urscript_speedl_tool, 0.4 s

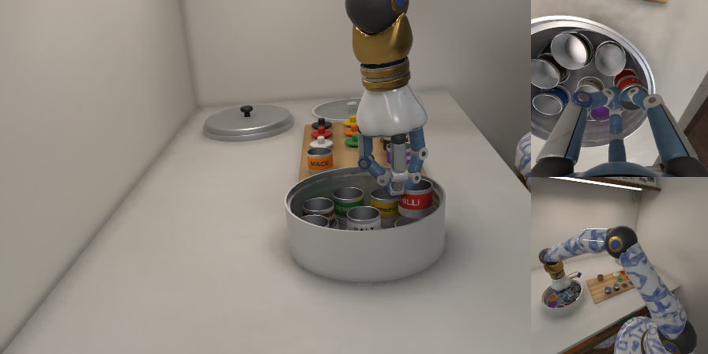R 151 317 712, 10 99 5, 86 -6 -51, 0, tips 0 -7 145, 3 6 145, -6 -6 143. Base. Camera 388, -4 37 93, 99 10 0

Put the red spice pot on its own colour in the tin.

speedl(in_tool([-0.006, -0.005, 0.065, 0.00, 0.00, 0.00]), a=5)
rq_move(241)
set_thumb([0.000, 0.000, 0.000])
set_index([0.000, 0.000, 0.000])
set_middle([0.000, 0.000, 0.000])
set_base([0.000, 0.000, 0.000])
